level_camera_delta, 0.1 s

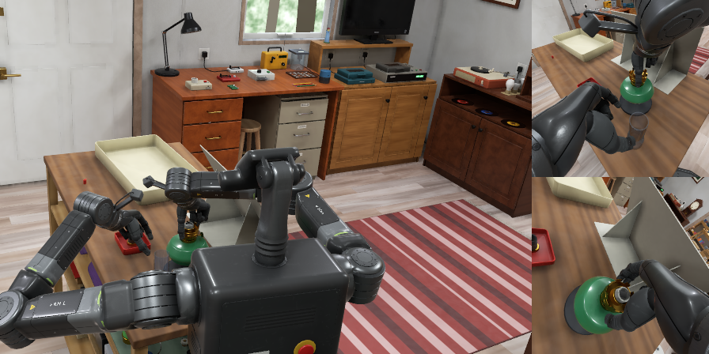R -137 893 1506, 0 100 0, 34 0 94, 64, tips 16 8 124, 24 87 126, 6 87 126, -9 40 60, -22 39 54. L -228 857 1355, 54 84 4, 6 1 -100, 39, tips 16 -10 124, 15 -83 125, 6 -43 74, -10 -40 66, -22 -39 60. Base. Camera 1049, 4 42 91, 99 -10 0

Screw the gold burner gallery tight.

R500500500499453501502t499498500i500501500m500500500r500500502l500501501 L500500500500500500499t500500500i500500500m500500500r500500499l500500500 B500500500
